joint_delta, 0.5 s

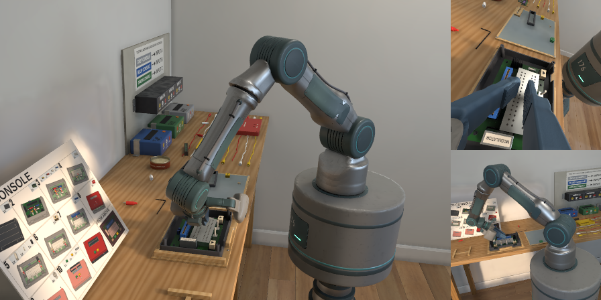R joints -28 47 95 -29 78 -25, 488 105 52, -26 -68 -68, -94 35 1, 13. Torso joints 130. Base. Camera 680 1176 660, -21 -91 -35, -98 21 4

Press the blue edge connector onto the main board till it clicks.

R497494514507478511500
